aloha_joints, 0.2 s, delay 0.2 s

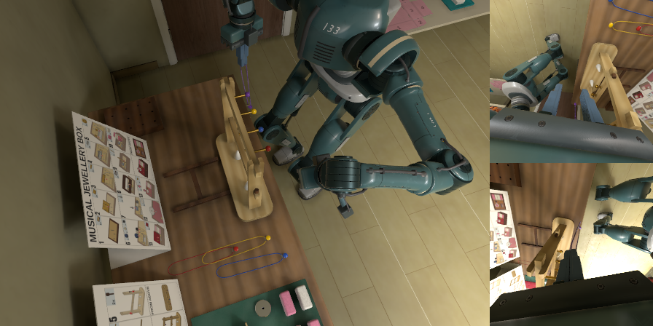R joints 115 29 -82 115 113 -91 -9, 342 -41 348, 10 13 -99, -98 -14 -12, 0. L joints 86 74 -62 99 119 -109 -77, 380 342 313, -15 -39 -91, 93 -37 0, 35. Torso joints 366. Base. Camera 702 549 1097, -23 -38 -90, -84 54 -2
[1.496, 1.290, -1.090, 1.725, 2.072, -1.910, -1.338, 0.32, 2.007, 0.510, -1.432, 2.014, 1.972, -1.583, -0.160, 0.00, 0.366, 0.000, 0.000, 0.000]

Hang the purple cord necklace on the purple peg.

[1.496, 1.289, -1.090, 1.725, 2.072, -1.910, -1.338, 0.32, 2.061, 0.335, -1.448, 1.943, 1.906, -1.482, 0.237, 0.00, 0.366, 0.000, 0.000, 0.000]
